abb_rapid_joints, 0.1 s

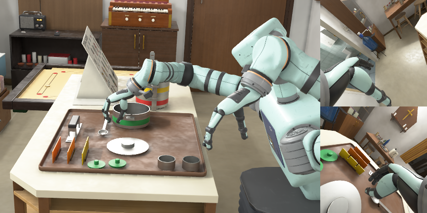R joints 106 54 -59 99 88 -103 98, 664 -101 98, 12 0 -99, 99 0 12, 16, tips 13 25 104, 20 54 105, 5 54 106. L joints 87 137 -29 116 144 -110 84, 388 431 266, 0 0 -100, -87 -50 0, 81, tips 13 10 103, 18 -89 104, 3 -90 105. Torso joints 83. Base. Camera 559 1322 640, -3 -94 -33, -100 2 5
T_ROB_R: MoveAbsJ [105.7,54.5,-59.2,98.7,88.4,-103.1,98.1], vmax, fine, tool0;
T_ROB_R: g_MoveTo 16.4;
T_ROB_R: Set_thumb [12.5,24.8,104.3];
T_ROB_R: Set_index [19.9,53.9,105.5];
T_ROB_R: Set_middle [5.3,53.7,105.5];
T_ROB_L: MoveAbsJ [87.4,137.2,-28.5,116.4,144.3,-109.6,84.1], vmax, fine, tool0;
T_ROB_L: g_MoveTo 80.6;
T_ROB_L: Set_thumb [12.7,10.4,103.3];
T_ROB_L: Set_index [17.8,-89.1,104.2];
T_ROB_L: Set_middle [3.4,-89.6,105.2];
Set_torso [82.8];
Set_base [0.0,0.0,0.0];

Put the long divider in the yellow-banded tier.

T_ROB_R: MoveAbsJ [105.6,54.9,-59.1,99.3,88.5,-103.2,98.3], vmax, fine, tool0;
T_ROB_R: g_MoveTo 16.3;
T_ROB_R: Set_thumb [13.0,24.2,104.6];
T_ROB_R: Set_index [19.9,54.3,105.6];
T_ROB_R: Set_middle [5.2,53.8,105.5];
T_ROB_L: MoveAbsJ [87.4,137.5,-28.1,116.6,144.7,-109.7,84.2], vmax, fine, tool0;
Set_base [34.1,39.3,0.0];
